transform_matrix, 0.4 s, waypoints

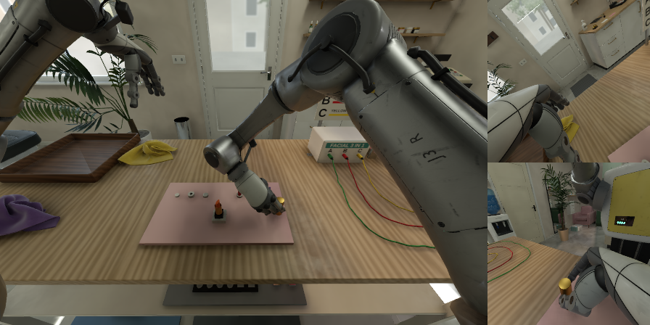R 474 -83 57, 21 -60 -77, -93 -36 3, 11, tips 15 31 134, 17 67 135, 7 48 70, -11 46 61. L 607 294 330, 0 0 -100, -100 0 0, 104, tips 9 10 133, 25 -112 135, 7 -113 135, -11 -113 131. Camera 143 7 449, 81 4 -59, 5 -100 0
right matrix: 0.294 -0.932 0.214 0.474 -0.710 -0.363 -0.603 -0.083 0.640 0.026 -0.768 0.057; gripper: 0.011; thumb: 0.015 0.031 0.134; index: 0.017 0.067 0.135; middle: 0.007 0.048 0.070; ring: -0.011 0.046 0.061
left matrix: 0.000 -1.000 -0.001 0.607 -1.000 0.000 -0.001 0.294 0.001 0.001 -1.000 0.330; gripper: 0.104; thumb: 0.009 0.010 0.133; index: 0.025 -0.112 0.135; middle: 0.007 -0.113 0.135; ring: -0.011 -0.113 0.131

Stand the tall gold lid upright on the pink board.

right matrix: 0.294 -0.931 0.214 0.474 -0.711 -0.363 -0.603 -0.084 0.639 0.025 -0.769 0.054; gripper: 0.000; thumb: 0.015 0.038 0.132; index: 0.018 0.060 0.133
left matrix: 0.000 -1.000 0.000 0.607 -1.000 0.000 0.000 0.294 0.000 0.000 -1.000 0.330
